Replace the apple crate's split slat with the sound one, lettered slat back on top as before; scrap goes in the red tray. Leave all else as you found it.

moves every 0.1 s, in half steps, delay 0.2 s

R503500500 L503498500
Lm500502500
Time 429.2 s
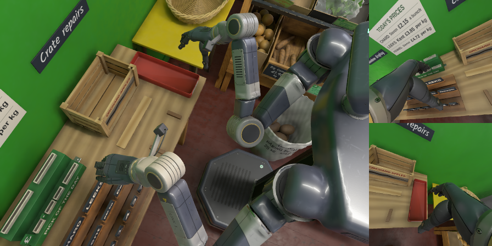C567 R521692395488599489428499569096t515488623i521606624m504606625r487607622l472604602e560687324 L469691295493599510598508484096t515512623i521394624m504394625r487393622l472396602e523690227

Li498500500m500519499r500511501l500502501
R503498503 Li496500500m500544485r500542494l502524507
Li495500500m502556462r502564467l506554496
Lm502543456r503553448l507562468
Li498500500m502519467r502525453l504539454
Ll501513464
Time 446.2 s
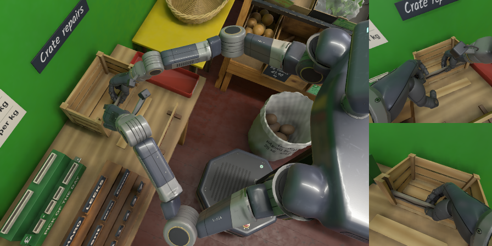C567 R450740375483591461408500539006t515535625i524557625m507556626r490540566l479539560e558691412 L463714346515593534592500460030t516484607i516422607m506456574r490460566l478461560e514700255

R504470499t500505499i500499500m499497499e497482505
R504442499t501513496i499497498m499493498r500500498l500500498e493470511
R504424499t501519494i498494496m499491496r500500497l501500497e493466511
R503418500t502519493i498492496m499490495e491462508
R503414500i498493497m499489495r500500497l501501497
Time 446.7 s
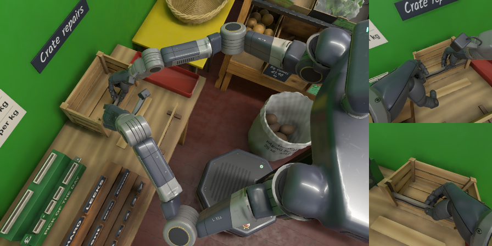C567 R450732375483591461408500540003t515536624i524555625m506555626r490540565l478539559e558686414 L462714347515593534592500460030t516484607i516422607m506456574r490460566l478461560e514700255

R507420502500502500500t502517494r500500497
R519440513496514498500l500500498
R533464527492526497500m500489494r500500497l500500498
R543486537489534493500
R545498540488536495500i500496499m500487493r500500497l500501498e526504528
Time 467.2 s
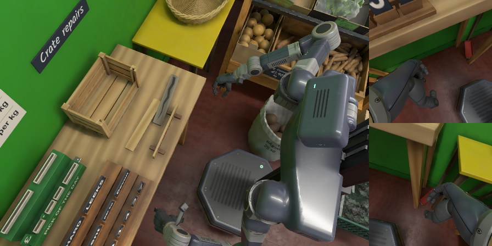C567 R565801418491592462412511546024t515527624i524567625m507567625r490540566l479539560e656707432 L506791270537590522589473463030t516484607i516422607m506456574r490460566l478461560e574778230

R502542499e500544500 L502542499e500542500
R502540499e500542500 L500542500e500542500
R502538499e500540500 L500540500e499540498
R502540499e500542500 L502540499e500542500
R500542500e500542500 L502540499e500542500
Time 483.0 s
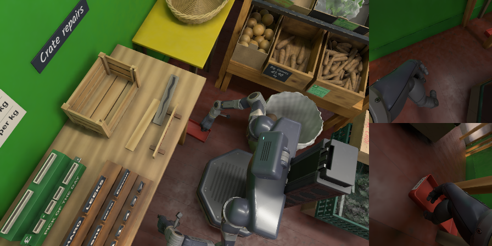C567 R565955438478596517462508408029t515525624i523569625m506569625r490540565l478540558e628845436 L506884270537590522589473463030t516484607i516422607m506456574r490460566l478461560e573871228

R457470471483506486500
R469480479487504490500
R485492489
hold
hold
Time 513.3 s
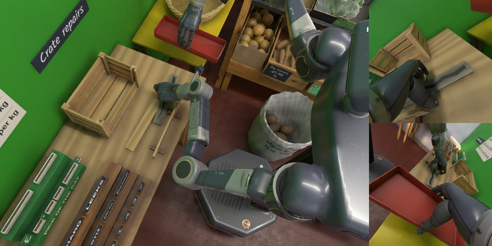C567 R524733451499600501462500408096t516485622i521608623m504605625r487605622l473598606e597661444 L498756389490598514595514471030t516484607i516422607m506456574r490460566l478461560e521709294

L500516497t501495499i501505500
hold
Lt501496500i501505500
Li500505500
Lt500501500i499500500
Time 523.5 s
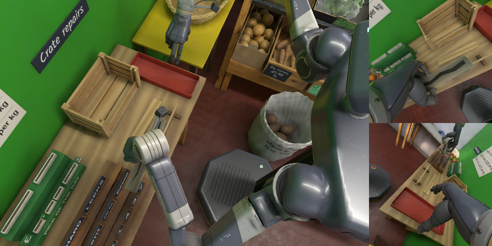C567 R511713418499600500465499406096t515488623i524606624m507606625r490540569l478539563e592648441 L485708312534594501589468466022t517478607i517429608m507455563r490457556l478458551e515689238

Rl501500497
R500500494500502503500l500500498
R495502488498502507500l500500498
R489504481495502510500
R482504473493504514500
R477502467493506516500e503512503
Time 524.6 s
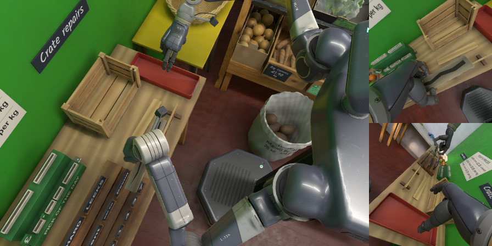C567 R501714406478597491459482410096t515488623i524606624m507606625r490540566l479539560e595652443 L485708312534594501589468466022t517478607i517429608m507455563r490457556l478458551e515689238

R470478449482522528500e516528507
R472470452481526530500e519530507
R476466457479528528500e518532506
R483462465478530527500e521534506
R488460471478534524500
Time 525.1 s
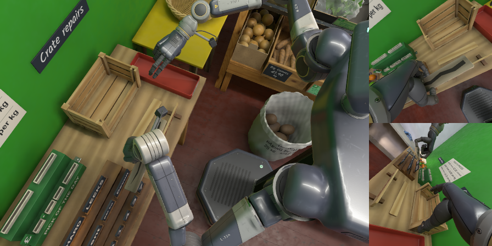C567 R491708393450585483451456425096t515488623i524606624m507606625r490540566l479539560e600659444 L485708312534594501589468466022t517478607i517429608m507455563r490457556l478458551e515689238

R494458481479538521500
R504460489479538518500 L502500499
R513462497480538514500
R521468503482540510500e517532498
R528472508482540507500e520536499
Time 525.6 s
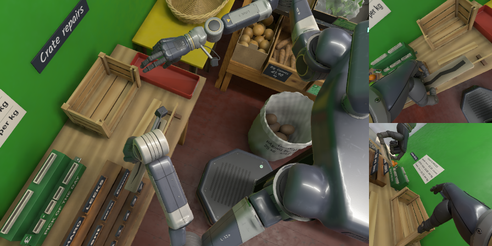C567 R489697387430570488441433454096t515488623i524606624m507606625r490540566l479539560e607667445 L485708312534594501589468466022t517478607i517429608m507455563r490457556l478458551e515689238

R534480513483540502500e516534497
R541486517483538499500
R547492518486536496500
R551496517488534495500e516526497
R554500517489530493500e515528493
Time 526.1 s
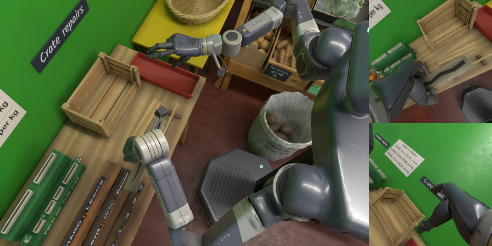C567 R498691391426567503433427490096t515488623i524606624m507606625r490540566l479539560e612675445 L485708312534594501589468466022t517478607i517429608m507455563r490457556l478458551e515689238

R554504517492528491500e515524495
R554506514494524490500e512516495
R552506511494522490500e511518498
R548506509495518491500
R541508507495516491500
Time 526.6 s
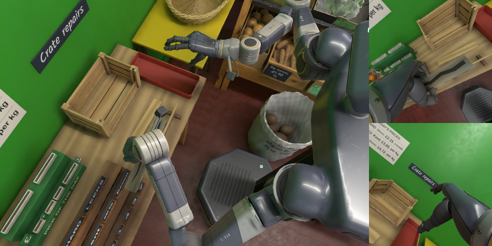C567 R512692396434574516428432515096t515488623i524606624m507606625r490540566l479539560e617682443 L485708312534594501589468466022t517478607i517429608m507455563r490457556l478458551e515689238

R534506505496512493500
R525504502498508494500e500510497
R518502503499506496500
R511502501
hold
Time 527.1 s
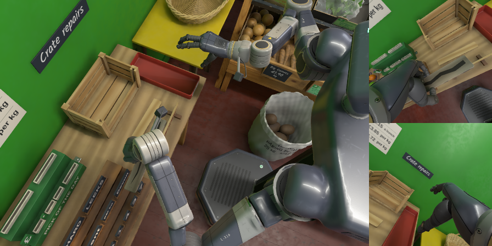C567 R521694398441578520426438526096t515488623i524606624m507606625r490540566l479539560e619684443 L485708312534594501589468466022t517478607i517429608m507455563r490457556l478458551e515689238

hold
hold
R502498499
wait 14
Lt500490496
hold
hold
hold
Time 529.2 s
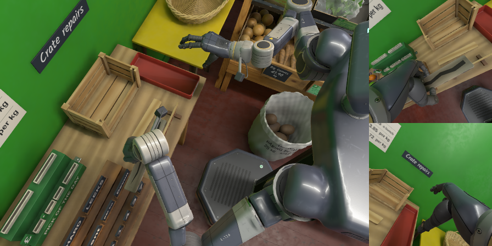C567 R522695398442579520426438526096t515488623i524606624m507606625r490540566l479539560e619684443 L485708312534594501589468466022t517478607i517429608m507455563r490457556l478458551e515689238

hold
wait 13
R500500482501502502500t500511501i500489501m500492500 L514498525496500493500e482470513
R497500460503504503500t500516501i500484501m500487500 L524496556493502482500e463448540
R493500443502504506500t500515501i500485501m500487500 L532494580489502475500e452436564
R491500434502504506500t499512500i500488500m500487500 L538496594487502469500e452430583
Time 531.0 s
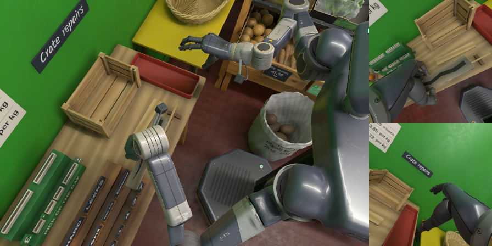C567 R522695394441578522427437527086t516497624i524596625m507599625r490540566l479539560e612686442 L488708317540592498586462467022t517478607i517429608m507455563r490457556l478458551e511683241

R490500427504504507500t500514500i500487500m500487500 L541494597487502469500e460440600
R492498423504504507500t500514500i500488500m500488500 L542494595487500469500e470448607
R493498424505504506500t500512500i500488500m500488500 L544494594487500469500e481458613
R493498427505504506500t500510500i500488500m500488500 L542494593488502471500e494478613
R495500439502504506500t500509500i500495500m500488500e428522435 L536496579490502477500e503492602
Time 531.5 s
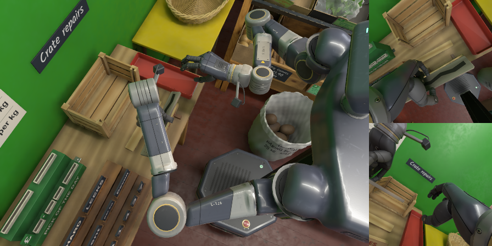C567 R519694377438574526431433528050t515515624i524579625m506582625r490540566l479539560e584692433 L498706341563577487572437472022t517478607i517429608m507455563r490457556l478458551e503670262

R497500453501502504500t500503500i500495500m500495500e457534444 L529498562492500481500e508498580
R499500474t500503500i500497500m500495500e484526469 L516498534
R502498490501500502500i500498500m500499500 L506498510500500497500
Rt501511498i499495499m500494499r500500498l500500498
Rt500503500i500498500m500499500r500501500l501500500
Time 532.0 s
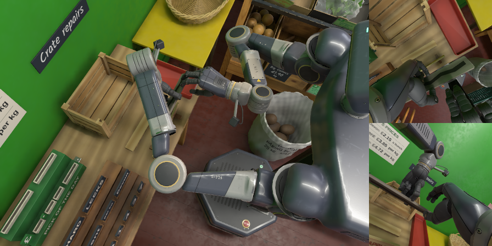C567 R517694365436571529435430528029t515524625i524568625m506569625r490540566l479539560e567698417 L505705357575564481560423477022t517478607i517429608m507455563r490457556l478458551e503667285

Rt501510498i499494499m500495499r500500498l500500499
Rt499496501i500502501m500501501r500500501l500500501
R500500500i500502500
hold
Rm500501500
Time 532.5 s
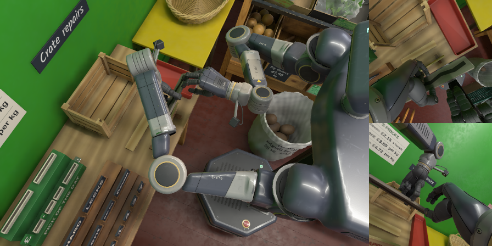C567 R517695365436571529435429528022t515529624i523566625m506566625r490540565l478539559e567698417 L505705357575564481560423477022t517478607i517429608m507455563r490457556l478458551e503667285

Rt500499500
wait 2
R494508502501500502500t500505500i500496500m500495500e518516506
R485518507e534532505
R484522509500500503500i500496500e541538505
R484522509t500503499i500499500e538534502
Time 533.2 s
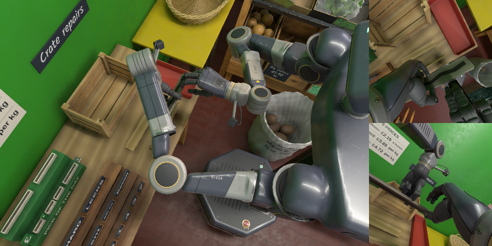C567 R515697366435570529435429527019t515530625i523564625m506564625r490540566l478539560e570702418 L505705357575564481560423477022t517478607i517429608m507455563r490457556l478458551e503667285

R484520506501500502500t501508498i500497500m500496499r500500499l501500499e528522505
R485516505t500504500i500496500m500495500r500500501l501500500
R490510503m500495500
R496506501t499501501i500496500m500496500r500500501
Rt500503500i500496500m500495500
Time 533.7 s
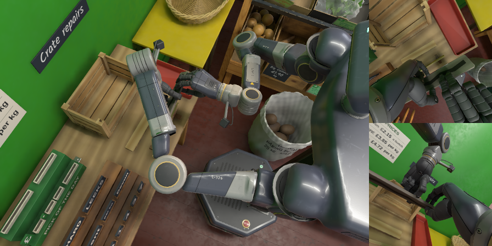C567 R511701368434569530436428527008t515535624i523560625m506558625r490540566l479539559e576707419 L505705357575564481560423477022t517478607i517429608m507455563r490457556l478458551e503667285

Rt500501500i500496500m500495500
Rt500499500i500495500m500501500
Ri500495500m500501499
hold
Rt501509498i499498499m499495499r500500499
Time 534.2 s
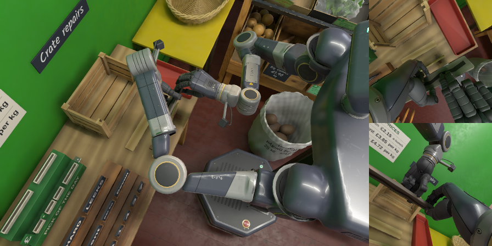C567 R511702368434569530436428527007t515534625i524555626m507556625r490540566l479539560e577707419 L505705357575564481560423477022t517478607i517429608m507455563r490457556l478458551e503667285

Rt502517495i499496497m499491497r500500497l500500498 Lt500495498i500505499
R501500502t502521493i498493496m499490496 L503498500t501500500i500501500
Rt502518493r500500497l501500497 Lt500502500i500499500
R501498502i498492497r500500497 L501500502t499503500i500497500
R501498502r500500497l501501497 L493490504t498504500i500496500
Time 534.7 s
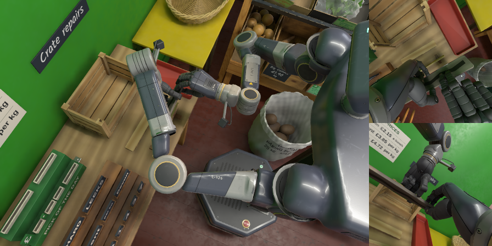C567 R511702368434569530436428527003t515536624i524554625m506555625r490540563l479539557e577707420 L505705357575564481560423477023t517479607i517428609m507455563r490457556l478458551e503667285

R503500503t502517494r500500497 L477472507t499505501i499494500m500501503r500501502l500501501
R501500502e513514497 L475470505t500504500i499495499m500501507r500503503l501503503
Rm500491496r500501497l500500498e530540482 L490484503t500502500i499497499m500502507r500502506l501502505
Re541558471 Lm500501507r500501504
Re545562464 L503498497m499500505r500500503
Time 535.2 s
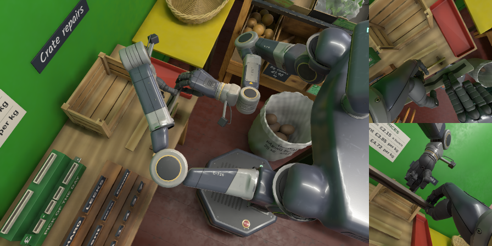C567 R510702369435570530436428527003t515536624i523554625m506554625r490540560l479540554e580711418 L501701359575563481559423477031t516484607i516421608m507456568r490460559l478461554e504663289

Rr500501498l500501498e547560457 Lr500500502l500499503
Re548554454 Lm500499502r500500502
Re546550450 Lm500500501r500500502
Rm498490495r499501499l500501499e547546444 Lr500500502l500500502
Re547542441 Lr500500502
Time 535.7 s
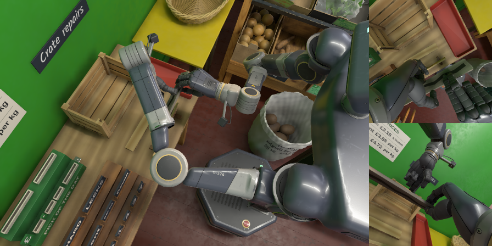C567 R510702369435570530436428527003t515536624i523554625m507554625r490541557l479541551e593726406 L501701359575564481560423477031t516484607i516421608m506456574r490460563l478460558e504663289

Re544536438 Lr500500502
Re540532439 Ll501501501
Re537524442
Re534518444
R508500512e545516445 L488498489504500505500i500501500
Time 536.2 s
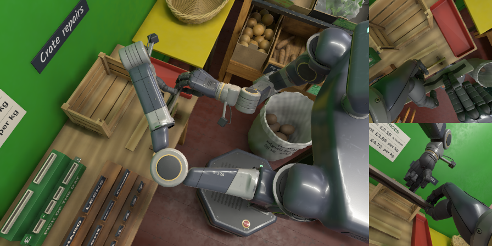C567 R510702369435570530436428527003t515536624i523554625m506554625r490542556l478542551e604736389 L501701359575564481560423477031t516484607i516421608m506457574r490460566l479461560e504663289

R519502534500496497500e571516432 L460498471510498512500
R528502560503492492500e586508397 L437500454517498520500
R534502579505488488500 L426508442521498524500
R528500584507484486500 L435512442520498523500
R510500570508480482500 L454510458516498518500
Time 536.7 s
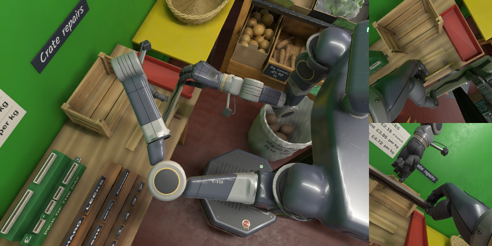C567 R514703379437573528431431523003t515536624i523554625m506554625r490542556l478542551e618739373 L491701352568573488567432471031t516484607i516422608m506457574r490460566l479461560e502663281

R493502553510476478500 L464510470512498514500e502506451
R485504541510474475500 L460510469510498515500
R482502534509474474500 L456512464513498518500
R481500527509474474500 L460520463517498520500
R480500525509474474500 L467530470517498520500
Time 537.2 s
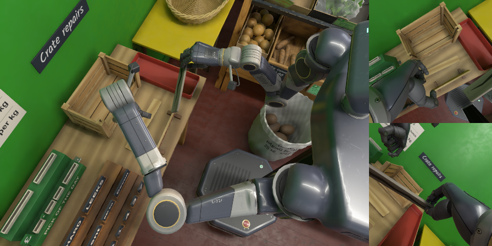C567 R514704396448583522415447500003t515536624i523554625m506554625r490542556l478542551e610736391 L475705341553585501579451463031t516484607i516422608m506457574r490460566l479461560e503668261

R480502525510474475500 L477538483517498520500
R478502527510474475500 L486548496517498520500
R477502528509474474500 L495556507516498518500e519548470
R477500528509476474500 L502560511516498518500e520548475
R478502527509476477500 L507564518517498520500e523554478
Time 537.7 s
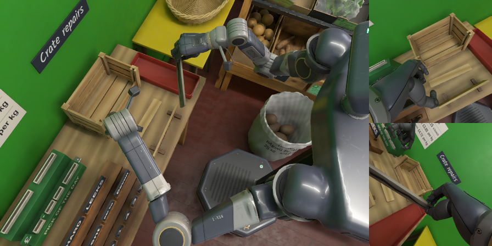C567 R508705403465592520408471473003t515536624i523554625m506554625r490542556l478542551e600722415 L468718338537592516587472458031t516484607i516422608m506457574r490460566l479461560e507680249

R478502527509474477500 L508568519517498520500
R478500527510474475500 L508568519516498518500
R478500527510476475500 L510568518513498515500
R478502527509476477500e464440528 L510570515512500514500e527550498
R478502527509474477500e467434529 L505570509509500511500
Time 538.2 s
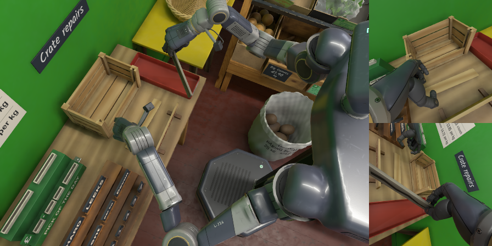C567 R503706410481596522412494452003t515536624i523554625m506554625r490542556l478542551e591710425 L469734343522593529590492457031t516484607i516422608m506457574r490460566l479461560e513692245

R478502527510474475500 L503568503
R478504527510476475500 L504560502503498503500
R478504527510476475500 L503548500
R478506527510476475500 L502532499
R478508524510476475500t501517494r500501499 L502514499
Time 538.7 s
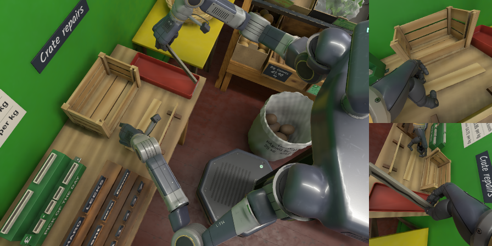C567 R496707419500596529430521432003t515536624i523554625m506554625r490542556l478542551e578691431 L469754345516593534590500457031t516484607i516422608m506457574r490460566l479461560e521705245

R477516522510474475500
R476530521510474475500
R476552515509478479500
R483578504507484486500
R486596496505490490500
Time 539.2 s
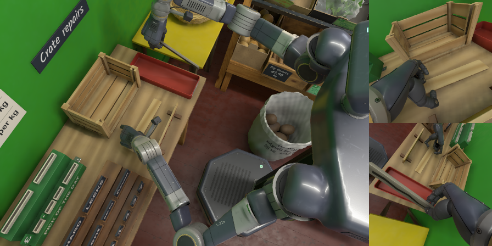C567 R490715426513591539454541421003t515536624i523554625m506554625r490543556l478542551e564680424 L469756345516593534591500458031t516484607i516422608m506457574r490460566l479461560e521706245

R489604491505494493500
R490596488503494495500
R494578490
R496552493502498499500
R499522496
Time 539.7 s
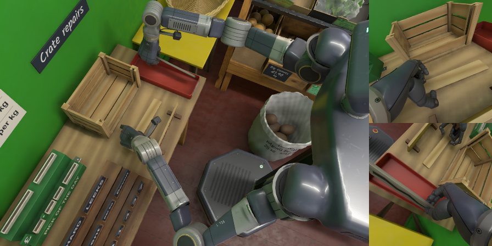C567 R486741424517589543463546420003t515536624i523554625m506553625r490543556l478542551e560687417 L469756345516593534591500458031t516484607i516422608m506457574r490460566l479461560e521706245

R503502497t500516494m499490495
hold
hold
hold
hold
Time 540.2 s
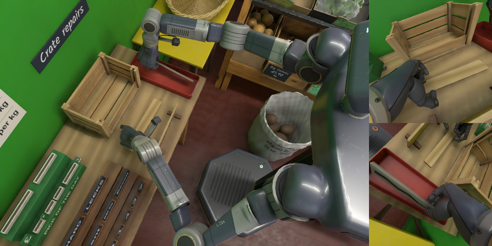C567 R486744423517588544463547420003t515536624i523554625m505553625r490543556l478542551e559688416 L469755345516593534591500458031t516484607i516422608m506457574r490460566l479461560e521706245

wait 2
R499510498499494496500
R494524500499490490500
R493530498501488489500
R495528497501490492500t499513496i499494498m501493496
R502522496500494494500t500504499i500498499m500498499
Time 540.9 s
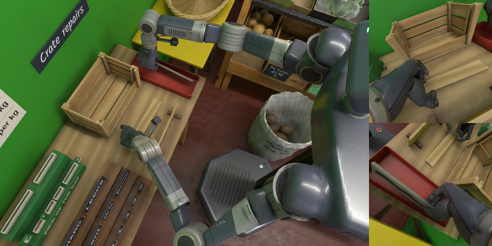C567 R484747424519588544469548418003t515536624i523554625m505553625r490543556l478542551e553685409 L469755345516593534591500458031t516484607i516422608m506457574r490460566l479461560e521706245

R507516496t500499500i500501500m500501500
R509510498t500498500i500502500m499502500
R507504499t500497500i500503500m499503500
Rt500496500i500504500m499504500
Rt500497500
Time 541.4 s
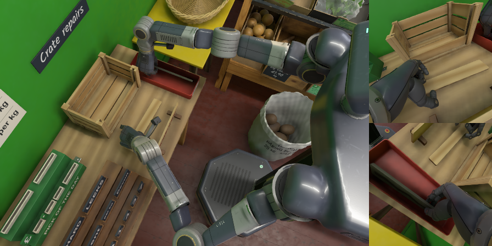C567 R484753423521587545474549417007t515533625i524556625m505555625r490543556l478542551e549682403 L469755345516593534591500458031t516484607i516422608m506457574r490460566l479461560e521706245

Rt500499500
hold
hold
R503484495t500498500i500504500m500505500r500499502l500499501 L503512500
R499468490t500495500i500507500m501508500r500499504l500499504 L503526500498502501500
